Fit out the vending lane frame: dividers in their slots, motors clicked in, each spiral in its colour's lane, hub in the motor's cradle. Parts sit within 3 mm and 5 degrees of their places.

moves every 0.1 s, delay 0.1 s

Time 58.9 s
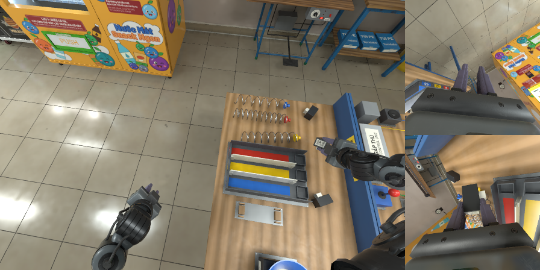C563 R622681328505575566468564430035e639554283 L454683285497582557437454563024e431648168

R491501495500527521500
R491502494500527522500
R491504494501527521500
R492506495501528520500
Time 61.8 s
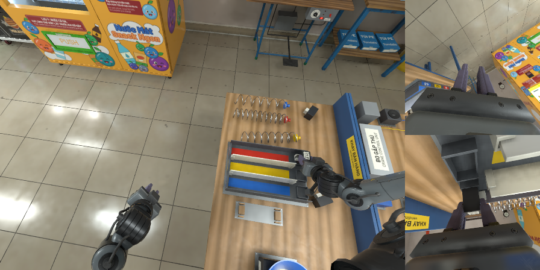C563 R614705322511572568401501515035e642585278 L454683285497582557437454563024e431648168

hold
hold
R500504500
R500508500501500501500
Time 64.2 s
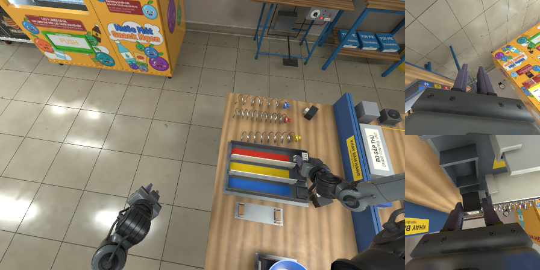C563 R614708322511571569401500516044e641589277 L454683285497582557437454563024e431648168

hold
hold
hold
R500485497
R500469497499500500510
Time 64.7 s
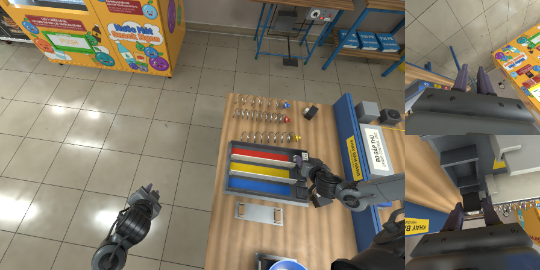C563 R614708322511572569401500516044e641589277 L454683285497582557437454563024e431648168

R505462508496505503500
R510464523493511505500
R514473539491513505500
R518485549491513504500
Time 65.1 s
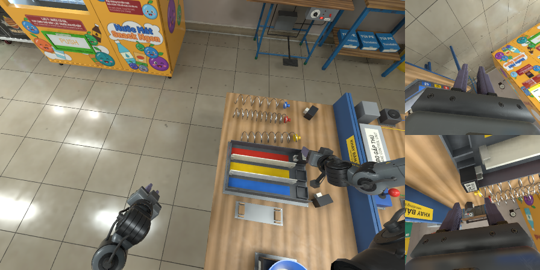C563 R617692328514577562403497526054e642570281 L454683285497582557437454563024e431648168

R521493555492513504500
R521498558492513503500
R521503558492513503500
R521508557492513503500
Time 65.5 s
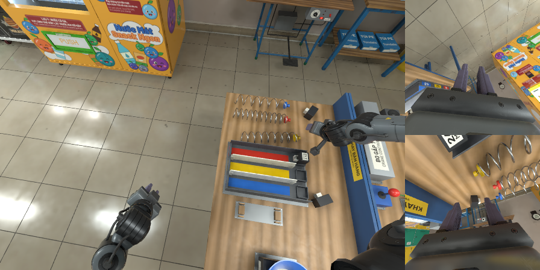C563 R626689353520585549410496544054e641567282 L454683285497582557437454563024e431648168

R520513552493512502500
R518517547494511501500
R515521538494510501500
R511524527495509501500
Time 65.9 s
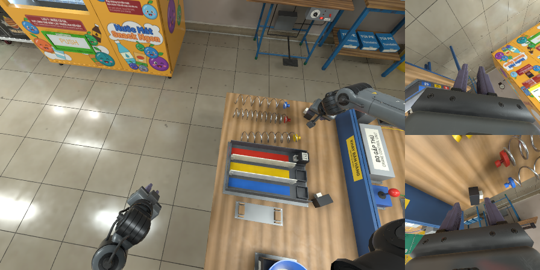C563 R635695375525590536420497560054e635588288 L454683285497582557437454563024e431648168

R507521515497506500500
R503512505
R502503501
hold
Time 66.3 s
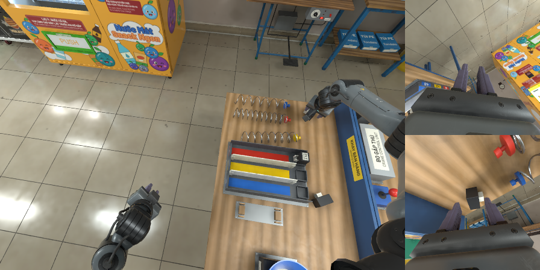C563 R637702381526592531425499566054e623601294 L454683285497582557437454563024e431648168

R500500500500500499500
hold
hold
R502509502500499500500
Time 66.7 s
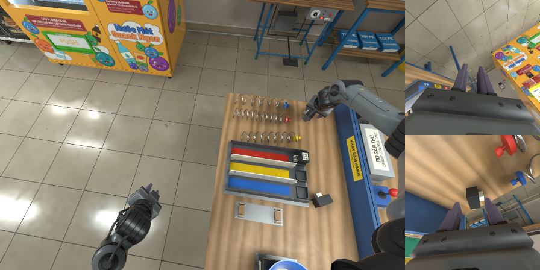C563 R637702381527591531425500566054e623601294 L454683285497582557437454563024e431648168

R503518505
R504522506
R505521507
R506518506
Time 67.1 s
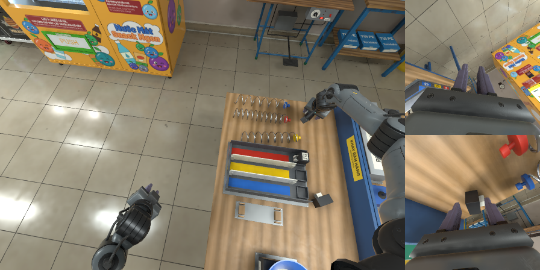C563 R639710383526591531425500566054e617606297 L454683285497582557437454563024e431648168

R504514505
R502508503
hold
hold
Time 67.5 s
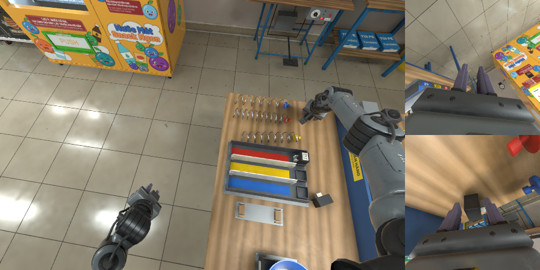C563 R640715384526591531424500565054e606611301 L454683285497582557437454563024e431648168

R501500500500500500468
R500500500
hold
hold
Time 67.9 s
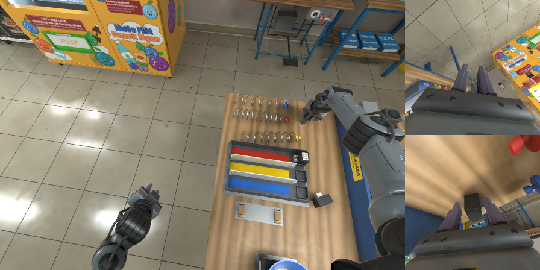C563 R640715384526591531424500565054e606611302 L454683285497582557437454563024e431648168

hold
hold
hold
hold
R502494494497495499500
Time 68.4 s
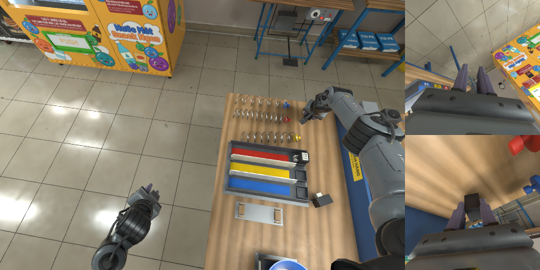C563 R640715384526591531424500565035e606611302 L454683285497582557437454563024e431648168

R504489487494489498500
R507489481492483497500
R506493477490479497500
R504495476490478497500
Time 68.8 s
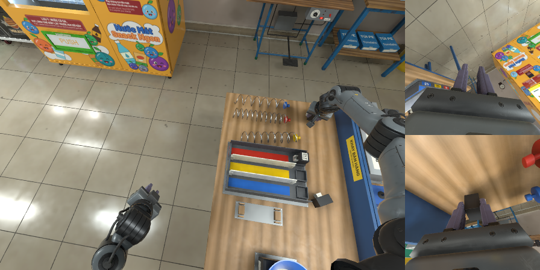C563 R642711379525593528415507553035e616606298 L454683285497582557437454563024e431648168

R504495478490478497500
R504496478490478497500
R503497478490478498500
R502498478491477499500
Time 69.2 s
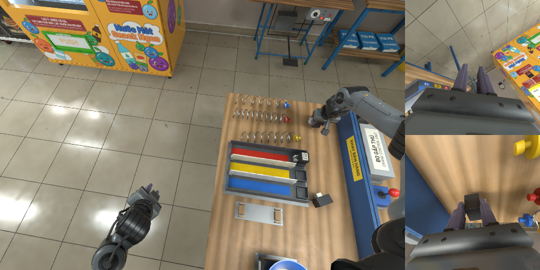C563 R643710369521596521403517520035e624600294 L454683285497582557437454563024e431648168

R502497480491477499500
R502497480491478499500
R501497480492478500500e509487497
R502498480492477501500e507487499
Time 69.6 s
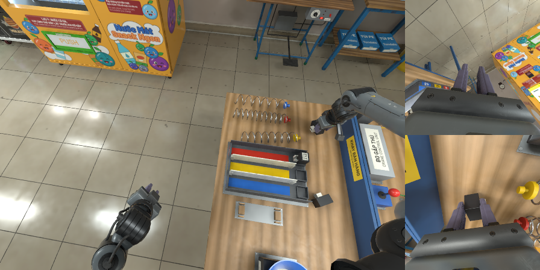C563 R644708360516598514403518483035e629595291 L454683285497582557437454563024e431648168

R502498480492477501500
R501499481492477501500
R500500481492477501500
R500499481493477502500
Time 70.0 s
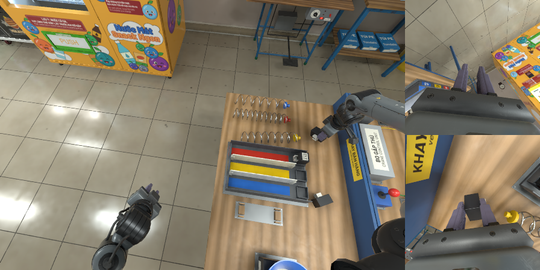C563 R645708351511599506416513448035e632591290 L454683285497582557437454563024e431648168

R500498482494477503500
R501499482494476503500
R500500482493476503500
R499500482494477504500
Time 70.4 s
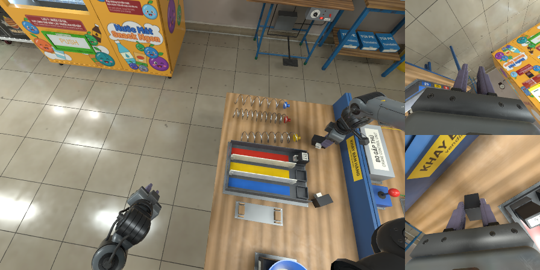C563 R645708342506600498443502418035e634587288 L454683285497582557437454563024e431648168

R500499483494477504500
R501500483494477504500
R499500483495477505500
R499500483495477506500
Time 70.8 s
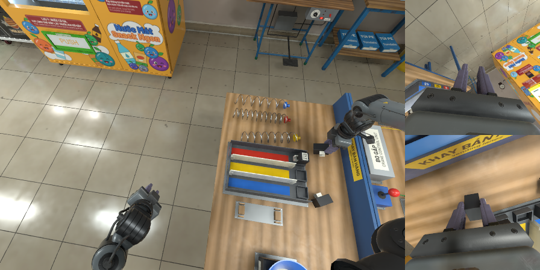C563 R644708334502600491476491403035e635586288 L454683285497582557437454563024e431648168

R500501483495477506500
R499501484496477507500
R499501485496477507500
R500501485496477507500
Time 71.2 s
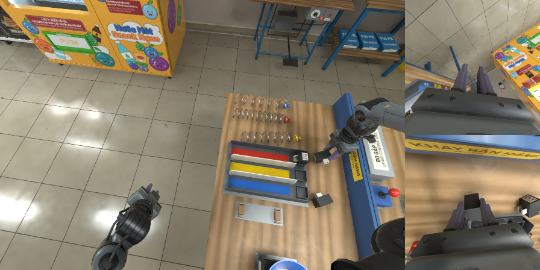C563 R644709326497599484512484402035e636585287 L454683285497582557437454563024e431648168

R499501486496477508500
R499501486497477508500
R499502487497477509500
R499503487497477509500
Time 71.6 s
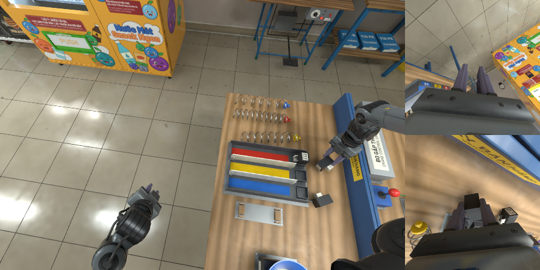C563 R644709320492597477547483414035e636586287 L454683285497582557437454563024e431648168

R499503488497477509500
R499503489498478510500
R499504491498478510500
R499504493498478510500
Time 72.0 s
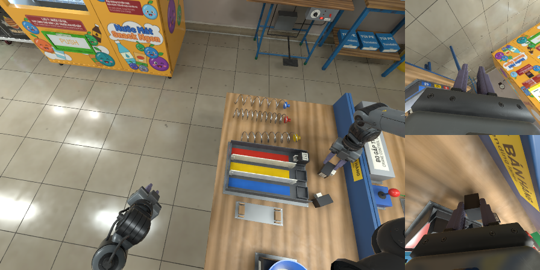C563 R643711315487594469576489436035e634589288 L454683285497582557437454563024e431648168

R498505495499480510500
R499507497499486508500
R500509498499492504519
R500506500
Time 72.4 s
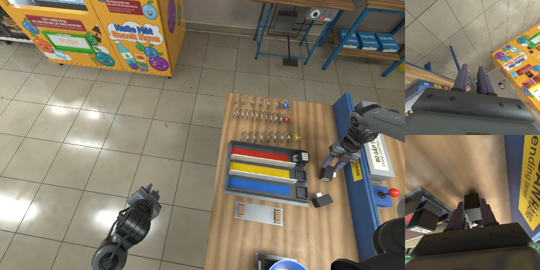C563 R643714313484592464590499457035e630594290 L454683285497582557437454563024e431648168

R500502500
R501500500500500500500
hold
hold
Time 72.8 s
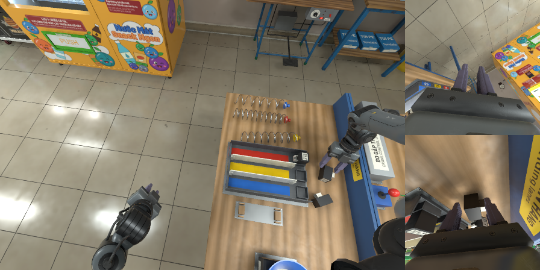C563 R643715313484592464591500459054e629596291 L454683285497582557437454563024e431648168

hold
hold
R502490503502500499500
R503482504504500498500
R503486501509500496500
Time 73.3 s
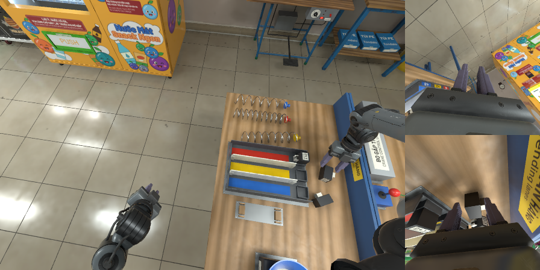C563 R643712314485593466591500459054e630594291 L454683285497582557437454563024e431648168

R499496497515500494500
R496500493519500492500
R494502490524499490500
R492503485529499488500
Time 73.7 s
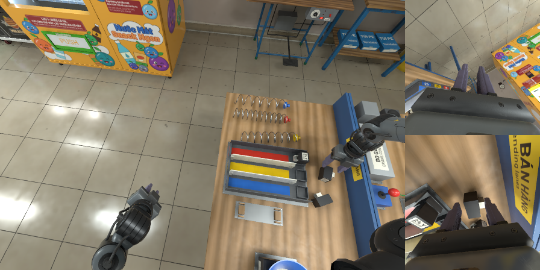C563 R643710312496599489591499460054e640578283 L454683285497582557437454563024e431648168

R490502482531500488500
R490502481531500488500
R492502484529500488500
R493502486526500489500
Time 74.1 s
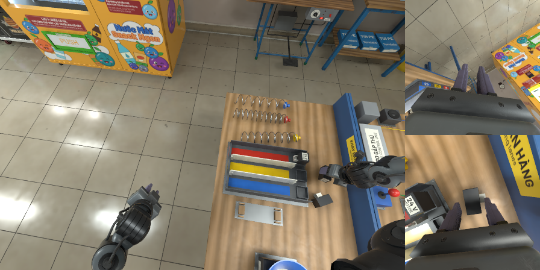C563 R639711306512595528592500460054e643569278 L454683285497582557437454563024e431648168

R496502490524500490500
R499503494523499490500
R501506499518499491500e489552497
R503513505509500495500
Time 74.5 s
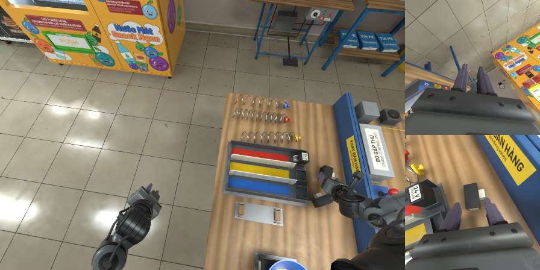C563 R637711302526576560591501459054e642586278 L454683285497582557437454563024e431648168

R502514510503500499468
R502508506
hold
hold
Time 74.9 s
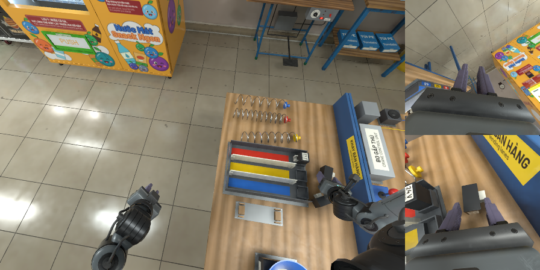C563 R638715304529570566591500459054e639595278 L454683285497582557437454563024e431648168

hold
hold
hold
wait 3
R500485500
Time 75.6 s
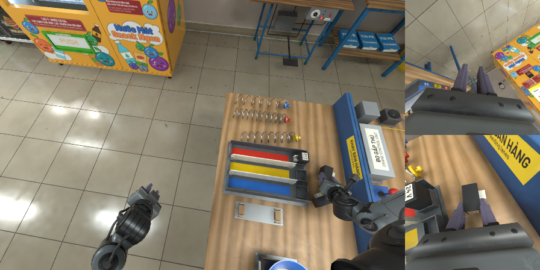C563 R638715304529570566591500459035e639595278 L454683285497582557437454563024e431648168

R500470500501501501500
R500460501503507507500
R497459500506514515500
R494463500507519520500
